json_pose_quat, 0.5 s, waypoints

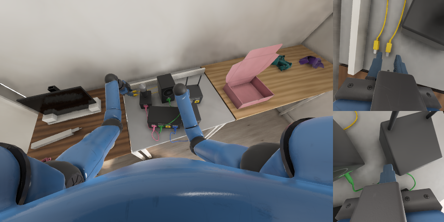R 593 -177 100, 41 -28 -87, -13 -96 25, 0. L 692 237 68, 27 -25 -93, -95 -23 -21, 31. Base. Camera 97 -6 780, 49 -4 -87, -8 -100 0
{"right": {"position": [0.593, -0.177, 0.100], "rotation": [0.138, 0.965, -0.034, 0.219], "gripper": 0.000}, "left": {"position": [0.692, 0.237, 0.068], "rotation": [0.013, 0.761, -0.620, 0.189], "gripper": 0.031}, "base": [0.000, 0.000, 0.000]}

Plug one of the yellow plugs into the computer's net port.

{"right": {"position": [0.588, -0.171, 0.128], "rotation": [0.139, 0.965, -0.035, 0.219]}, "base": [0.000, 0.000, 0.001]}
